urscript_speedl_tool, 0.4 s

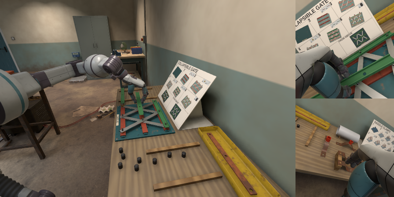R -190 252 57, 0 100 0, 99 0 -17, 119, tips 21 -14 152, 30 130 154, 6 130 155. L -62 359 725, 6 100 1, -98 6 -17, 19, tips 21 -37 153, 34 -76 155, 9 -77 154. Camera 424, -1 43 90, 100 2 0

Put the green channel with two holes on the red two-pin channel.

speedl(in_tool([0.000, 0.000, 0.000, 0.00, 0.00, 0.00]), a=5) # right
rq_move(0) # right
set_thumb([0.000, 0.000, 0.000]) # right
set_index([0.000, 0.000, 0.000]) # right
set_middle([0.000, 0.000, 0.000]) # right
speedl(in_tool([0.190, 0.002, 0.008, 0.00, 0.00, 0.00]), a=5) # left
rq_move(246) # left
set_thumb([0.000, 0.000, 0.000]) # left
set_index([0.000, 0.000, 0.000]) # left
set_middle([0.000, 0.000, 0.000]) # left
